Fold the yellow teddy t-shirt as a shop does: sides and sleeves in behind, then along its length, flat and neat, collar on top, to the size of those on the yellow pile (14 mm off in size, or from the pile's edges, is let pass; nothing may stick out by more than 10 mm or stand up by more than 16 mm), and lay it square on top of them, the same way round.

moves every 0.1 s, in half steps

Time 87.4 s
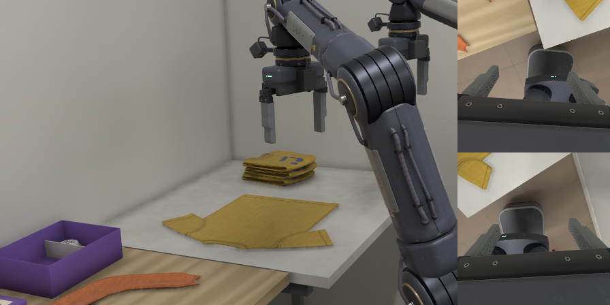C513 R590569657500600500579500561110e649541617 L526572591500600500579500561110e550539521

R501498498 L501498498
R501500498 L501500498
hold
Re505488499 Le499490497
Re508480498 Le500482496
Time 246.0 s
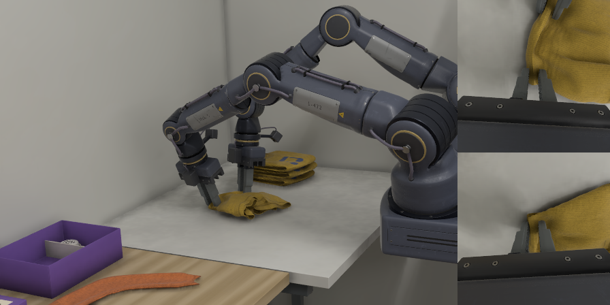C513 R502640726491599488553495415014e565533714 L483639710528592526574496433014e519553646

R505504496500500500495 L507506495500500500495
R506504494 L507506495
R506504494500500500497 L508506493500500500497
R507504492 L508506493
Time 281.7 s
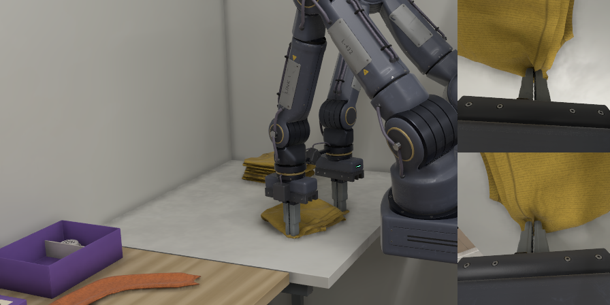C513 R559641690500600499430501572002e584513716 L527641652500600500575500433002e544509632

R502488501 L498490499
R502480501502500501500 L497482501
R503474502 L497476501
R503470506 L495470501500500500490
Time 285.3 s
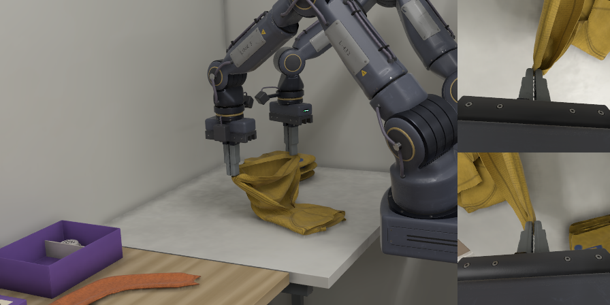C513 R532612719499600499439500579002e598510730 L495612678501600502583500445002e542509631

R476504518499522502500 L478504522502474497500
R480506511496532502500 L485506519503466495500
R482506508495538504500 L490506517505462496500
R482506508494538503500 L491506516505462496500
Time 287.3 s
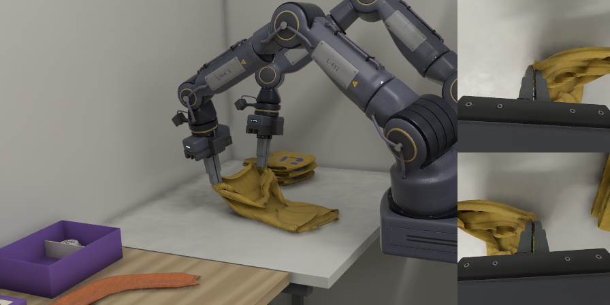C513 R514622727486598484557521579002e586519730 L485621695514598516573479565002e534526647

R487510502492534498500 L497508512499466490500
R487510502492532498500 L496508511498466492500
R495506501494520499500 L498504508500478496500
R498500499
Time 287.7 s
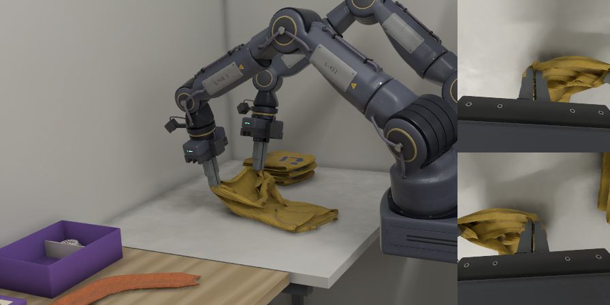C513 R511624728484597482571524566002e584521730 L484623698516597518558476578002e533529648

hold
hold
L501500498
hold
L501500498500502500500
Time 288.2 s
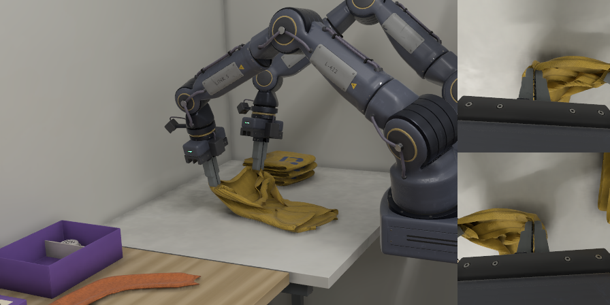C513 R511623728484597482571524566002e584521730 L484623698516597518558476578002e533529648

R504498500503488502500 L499500497501514503500
R505500503508474502500 L496500495500528507500
R504500505510466503500 L494502494499534509500
R503502506510464503500 L494502494499536509500e499510506
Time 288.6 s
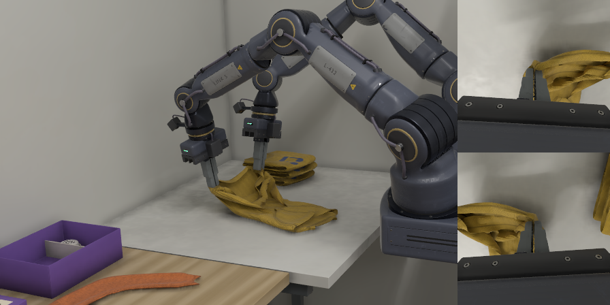C513 R512624729486598484557522579002e584521731 L483624697515598515573479565002e532530648

R503502506511462502500 L494502494501538510500
R503500506511462502500 L493500496501538510500
R503500506511464502500 L493500496501538510500
R505502507508466502500 L494500494499536509500
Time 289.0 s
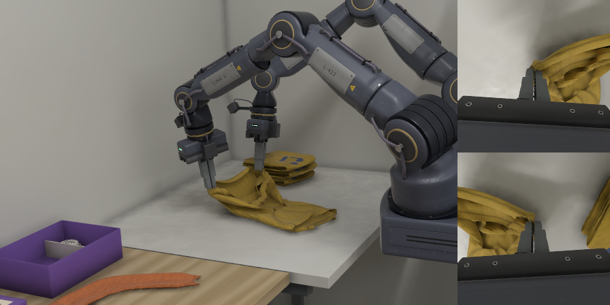C513 R512624730488599488534516593002e584522732 L482624696512599513589484542002e532531648

R503502506508464502500 L494500494499536509500
R503500506507462500500 L494500494500538507500
R504500505507462500500 L494502494500538507500
R503502506509462501500 L493502496499538509500
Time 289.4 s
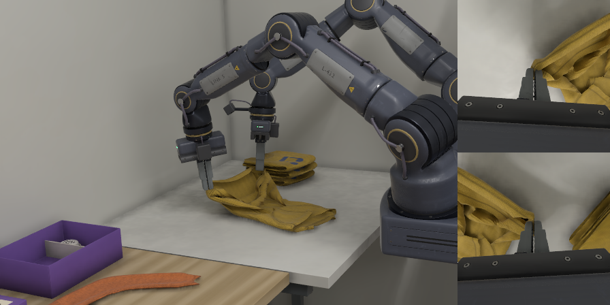C513 R513625732491599490507511599002e584524733 L480625695509599510598489517002e531531647

R504502505509464501500e497512512 L495502497499536509500
R503502506507464500500 L494502494499536506500
R502504508507464500500 L493504496499538506500
R500506507507462500500 L492506498499538506500
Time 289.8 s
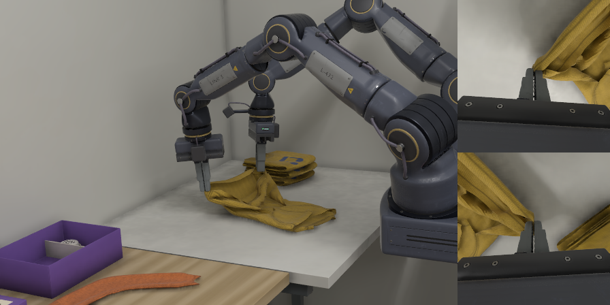C513 R513626734494600493481505598002e584526735 L478626695506600507599494490002e530532647

R500508507507460500500 L494508499498538508500
R500508507505460499500 L494508499499538506500
R500508507505460499500 L493508500499540506500
R500508507505462499500 L492508498497538505500
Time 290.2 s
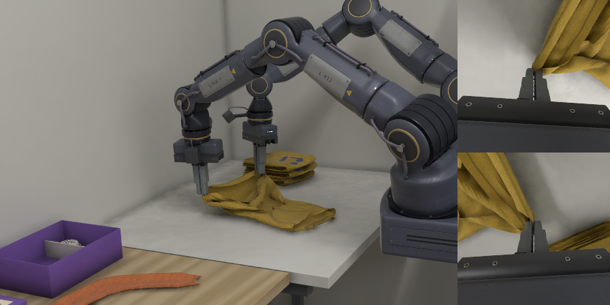C513 R513628735496600496454502589002e582528736 L476628695503600504593498463002e529534647

R500508507505462499500 L492508498497538505500
R500508507506460497500 L492510498497538505500e498516511
R500508507506460497500 L492510498497538505500e498516511
R500510507506462497500 L493508500497536505500e496516507
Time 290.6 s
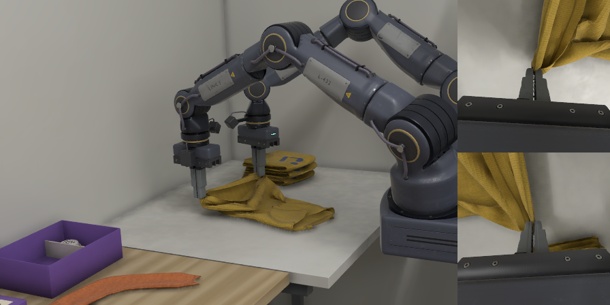C513 R512630737499600499431500572002e581531737 L475630695501600501579500439002e528536649

R498516508503476499500 L492514502498524503500
R493522508 L492522507
R491526508 L491526508
R491526508 L491526508
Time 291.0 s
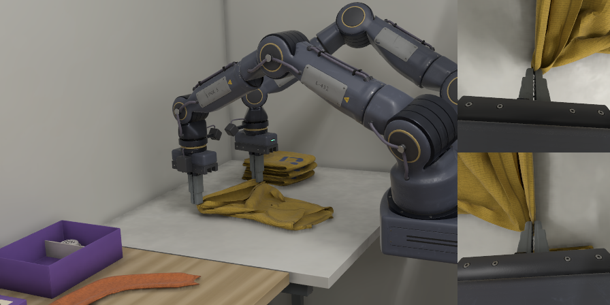C513 R511635739500600500425500567002e579535738 L472635697500600500574500433002e527541650

R491526508 L492526507
R491524508 L492524507
R494516506 L495516504
hold
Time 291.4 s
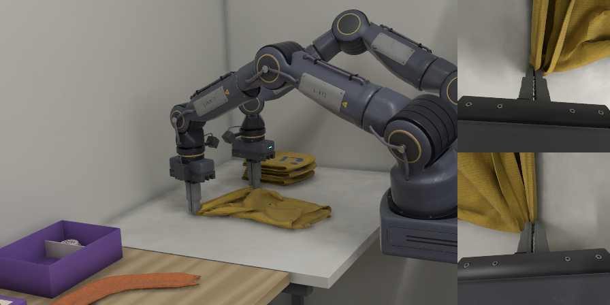C513 R509639741500600500425500567002e577539739 L471639698500600500574500433002e525547652

L501498498
hold
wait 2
R500498500501500498510 L500498500500502500510
R497498501501500498522 L499498502498502499522
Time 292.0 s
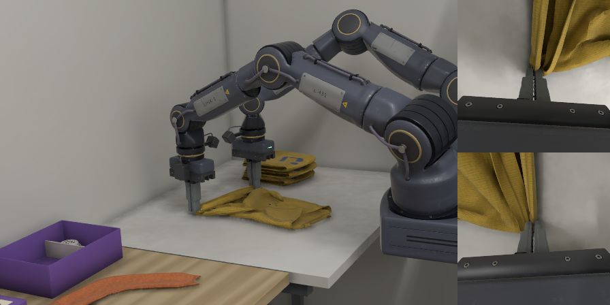C513 R509639741500600500426500567002e576539739 L471639698500600500574500433002e525547652

R496498502 L496498502
R496496502500500500524 L496496502500500500524
R499494502 L500494500
R500492500 L501492498
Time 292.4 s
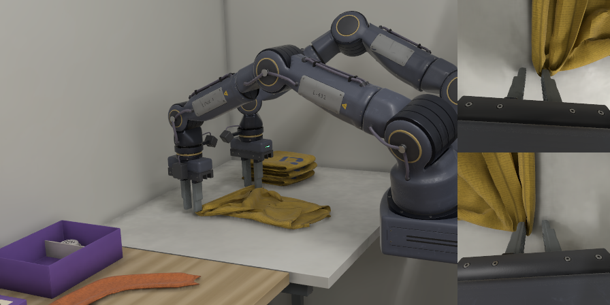C513 R508639742500600500426500567026e576540738 L470639699500600500574500433026e525548652

R501490498 L501488498
R501490498 L501486498
R501488498 L502482497
R501484498 L502480497
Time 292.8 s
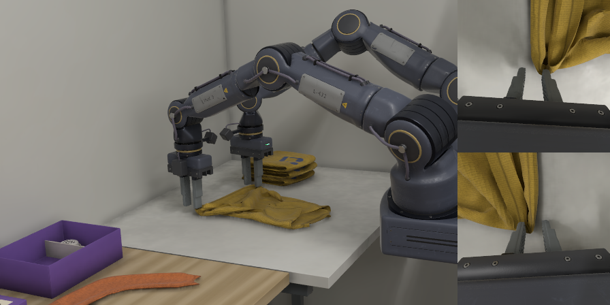C513 R508637742500600500426500567026e576539738 L470636699500600500574500433026e525547652

R501480498 L502474497
R501478498 L503472495
R501476498 L502468492
R501474498500500500503 L502466485
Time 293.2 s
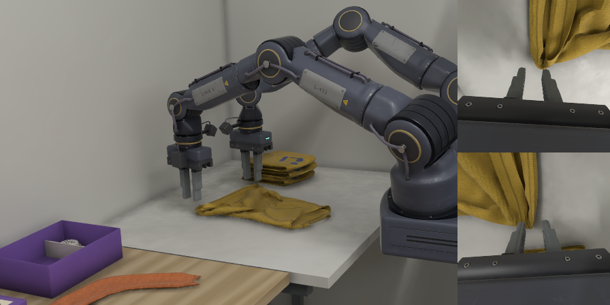C513 R508633742500600500426500567026e577537738 L470631698500600500574500433026e526543650

R496468495496500502500 L506458466504500498500
R490464490493500505505 L510456443506500494500
R485464487491500508500 L514458425509500492500
R481466485490500510500 L519462412509500492500
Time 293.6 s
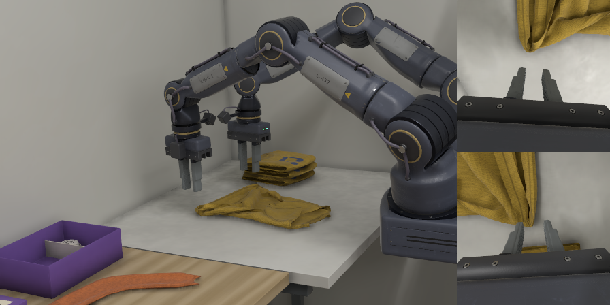C513 R506626740497600496425501567031e579535738 L471623688503600504574500433026e526532641

R481470485491500508500 L525470408509500492500
R482476483492500507503 L532480417509500492500
R483482486493500508500 L537486420507500492500
R484486484493500508500 L540488424506500494500e516458445
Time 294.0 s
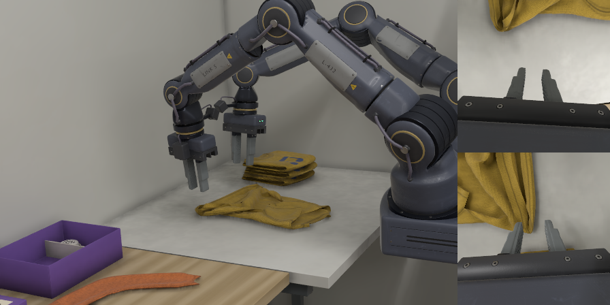C513 R502621737491599490426500567034e580534739 L477618670509599510574500433026e527519626

R486488485494500506500 L542490427506500494500e517462450
R486492488494500506500 L542494432506500494500
R488494489495500504500 L538496441505500496500
R492496491496500502500 L531498454505500496500
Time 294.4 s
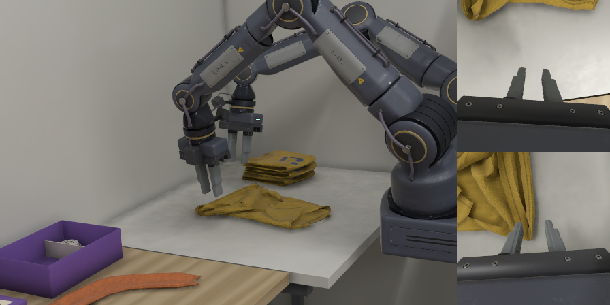C513 R498619734487598486425500567034e580535739 L485617656512598514574501433026e531512615

R495496493 L520498473
R499498497499500502500
hold
hold
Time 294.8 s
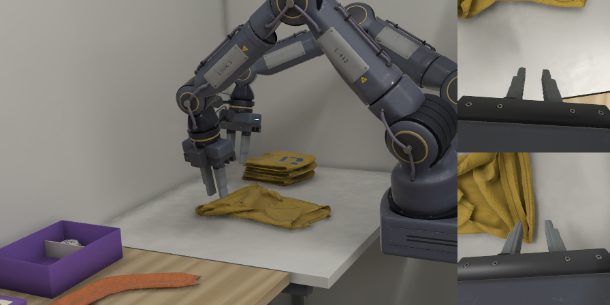C513 R497619734487598485425500567034e579535739 L487617653514598516574500433026e532510612

R504498493502500501503 L519502507501498498500
R504500486503500499500 L539506513502498497497
R503500479504500498500 L556508519506500494500
R502502476505500496500 L561510522507500492500
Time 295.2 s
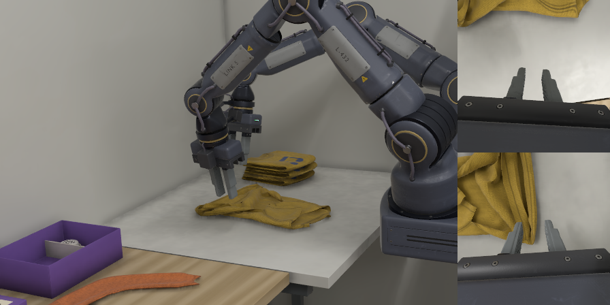C513 R498620731487598486425500567034e579534738 L494618655516597517575500433026e533509611

R504504470505500496503 L570512527508500493500
R505504468505500496500 L575514530508500493500
R505504468505500496500 L577518531509500492496
R504506465506500494500 L576520532510500490494
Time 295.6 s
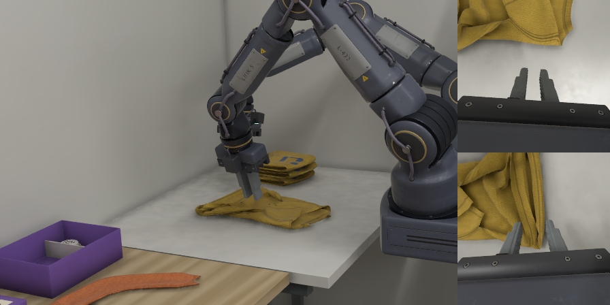C513 R498621725490599489425500567037e577533734 L509621661521595523575500433019e535508611

R505506464506500494500 L577522535509500492500
R508506463506500494500 L578526536509500492497e495506516
R510506467506500497500 L578530541509500492500
R511508469505500496500 L574532540509500492500
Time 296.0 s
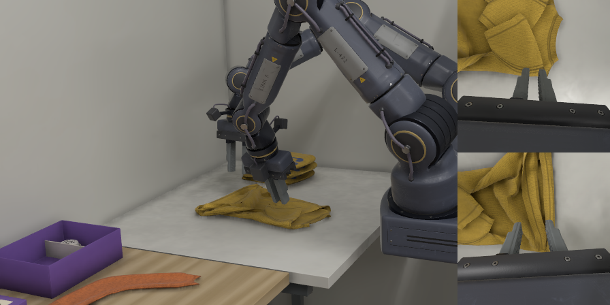C513 R499622718494600494425500567037e574532729 L525627668527592529575499433014e534509613

R513506470505500496500 L566530538508500493500
R513506470 L557530533507500495500
R512506472504500498500 L542526524505500496500
R512506475504500498500 L524522514
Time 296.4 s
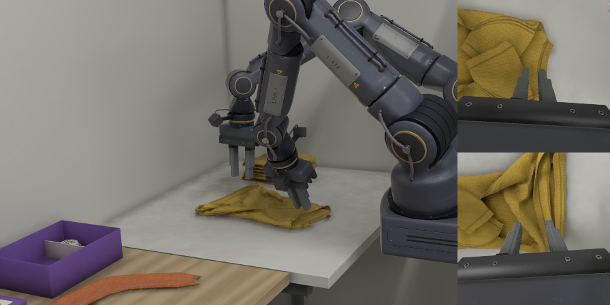C513 R501624712497600496426500567037e573531725 L536634675531589534574499433014e530514617

R514506476504500498500 L512518507
R513504477504500498500 L509516505
R511504481 L507512504
R512504484501500498500 L505510503
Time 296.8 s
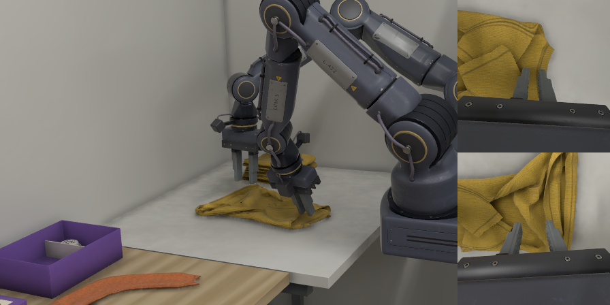C513 R503625707499600499426500567037e572529723 L538637677531589534575499433014e528516620

R512504486501500498500 L503510502
R512504486 L502508501
R509502489501500498500 L502504501
R507502492 L502502501
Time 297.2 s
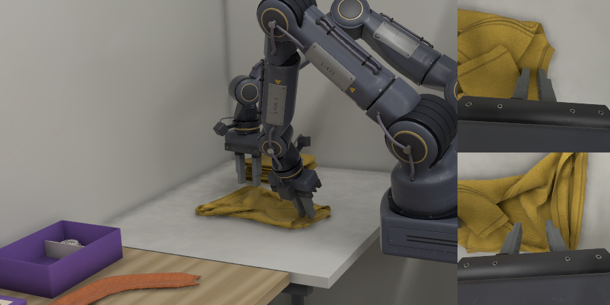C513 R505626704500600500426500567037e572529721 L538639677531589534575499433014e527518620

R505500496
hold
R503498499
hold
L503500499
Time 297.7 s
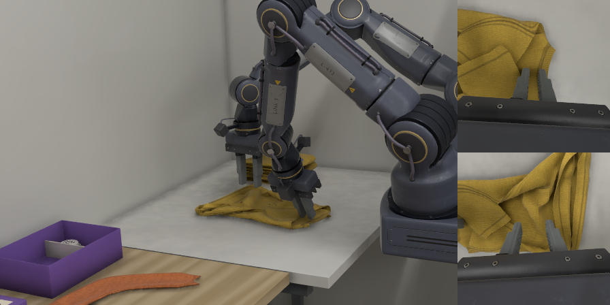C513 R506627704500600500425500567037e572529721 L538639677531589534575499433014e526518621

L503504499
L503508499
L501508498
L501506498502500501497
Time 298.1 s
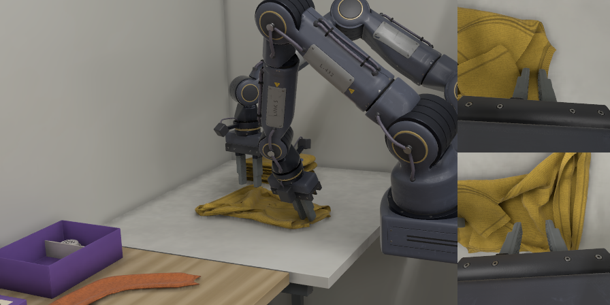C513 R506627704500600500425500567037e572529721 L538640677531589534575499433014e526519621

L501504498500500500496
L501504498500500500508
hold
L501502498
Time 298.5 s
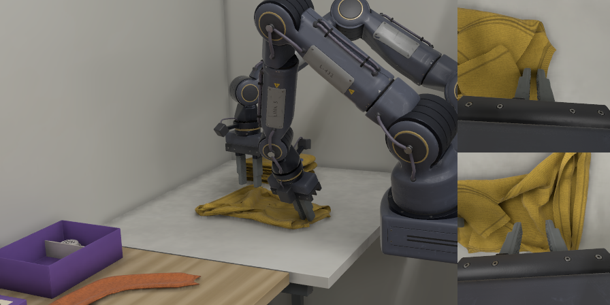C513 R506627704500600500425500567037e572529721 L538640677531588535574500433011e525519620

L503502499
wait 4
L503502499
L505502496
L508504493
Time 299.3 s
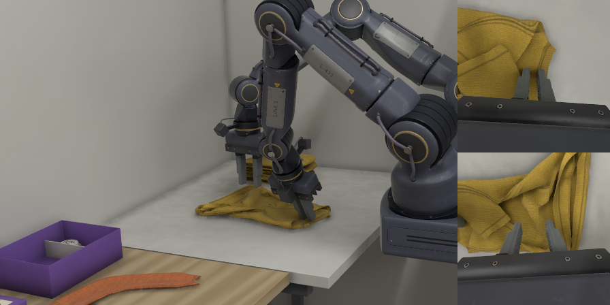C513 R506627704500600500425500567037e572529721 L539640677531589535574500433012e525519620

L513504489
L518502485
L522502482
L523504481
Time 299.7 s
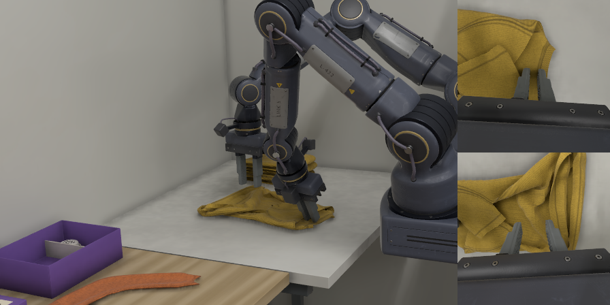C513 R506627704500600500425500567037e572529721 L541640675531589535574500433012e525519619

L525504480
L526504478
L524502479
L522502482
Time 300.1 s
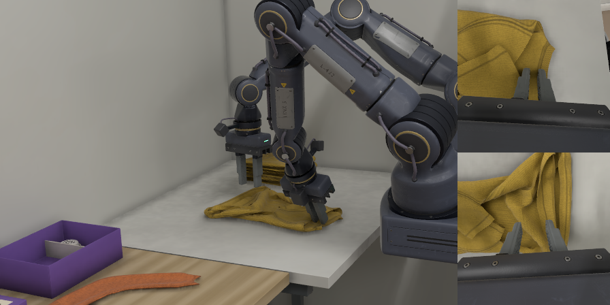C513 R506627704500600500425500567037e572529721 L545640671531589535575500433012e525518616

L517504487
L513504489
hold
hold
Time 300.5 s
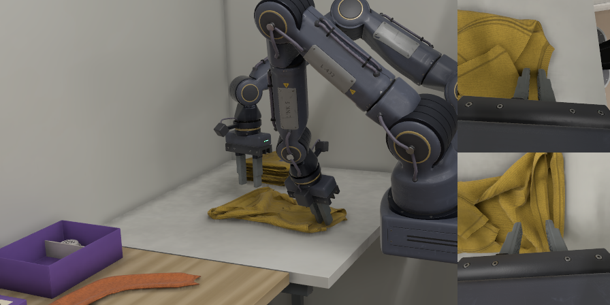C513 R506627704500600500425500567037e572529721 L547640669531589535574500433012e525518615

hold
R499510502502500501500
R495522504
R494532506
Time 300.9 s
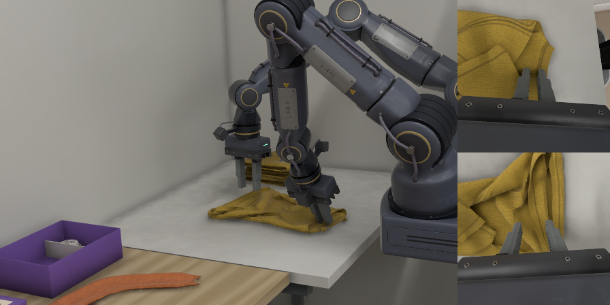C513 R505630705500600500425500567037e570530721 L547640669531588535574500433012e525518615

R494534506
R495536504
R498534503
R501530503
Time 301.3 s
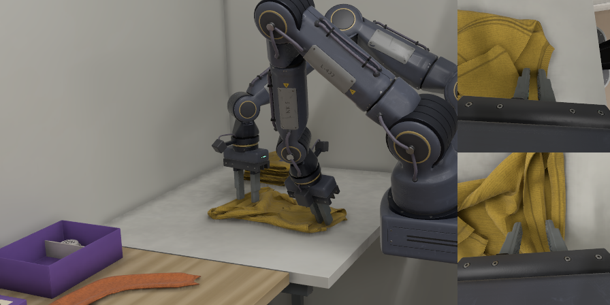C513 R504637706500600500425500567037e568535721 L547640669531588535574500433012e525518615

R502524501
R500516500
R501512498
hold
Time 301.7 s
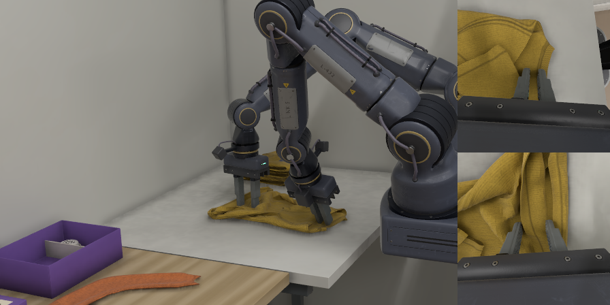C513 R504641706500600500425500567037e566537721 L547640669531588535574500433012e525518615

hold
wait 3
R502500501
R502502501
hold
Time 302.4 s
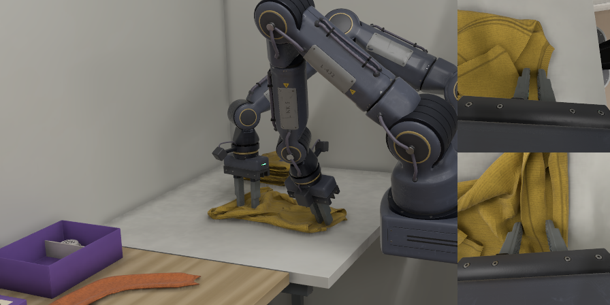C513 R504641706500600500425500567037e566537721 L547640669531588535574500433012e525518615

R500502500
R498502503
R494500506 L504502498
R492500509
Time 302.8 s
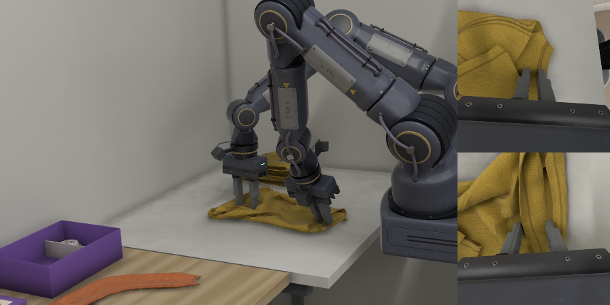C513 R503641707500600500425500567037e566538721 L547640669531588535574500433012e525518615

R491502511 L504504498
R489502512
R485500514
R484502516
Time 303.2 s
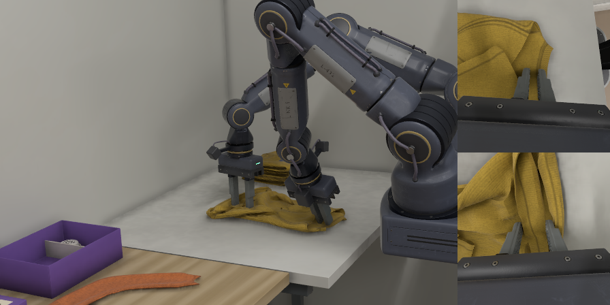C513 R500641709500600500425500567037e565540722 L547640669531588535574500433012e525518615

R485502519
R485500519
R483500518
R483500518
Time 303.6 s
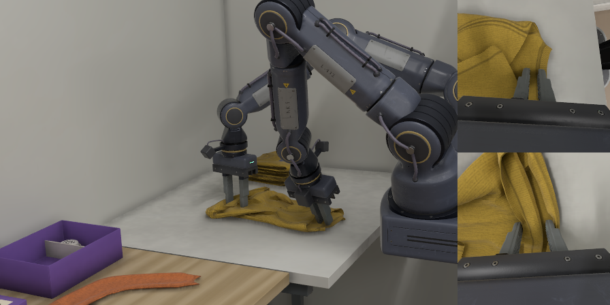C513 R496641713500600500425500567037e564543722 L547640669531588535574500433012e525518615

R483500518
R483500518
R483500518
R483500518
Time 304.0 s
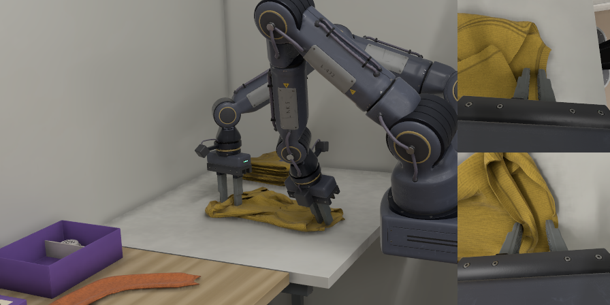C513 R493641716500600500425500567037e562546722 L547640669531588535574500433012e525518615

R483500518
R483500518
R483500518
R484500516
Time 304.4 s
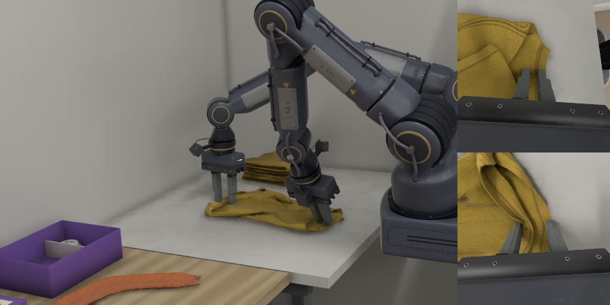C513 R489641720500600500425500567037e561550722 L547640669531588535574500433012e525518615

R483500518
R484500516
R487500515
R490502510
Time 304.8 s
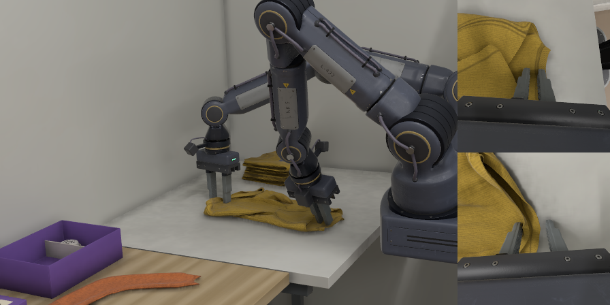C513 R486641723500600500425500567038e559554721 L547640669531588535574500433012e525518615

R493500508
hold
hold
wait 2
R499498502
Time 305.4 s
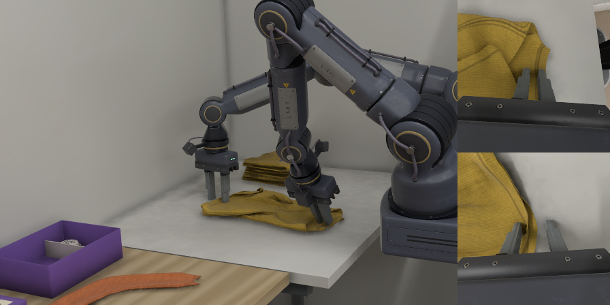C513 R485641723500600500425500567038e559556721 L547640669531588535574500433012e525518615

R498494503
R498490503
R501486503
R501482503
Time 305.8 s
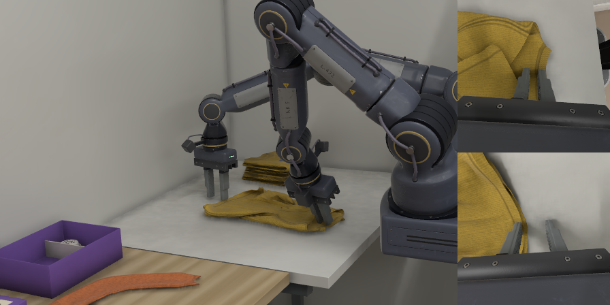C513 R484639724500600500426500567037e559556721 L547640669531588535574500433012e525518615

R505480503 L505502499
R517474507
R532468512 L504504498
R549468515
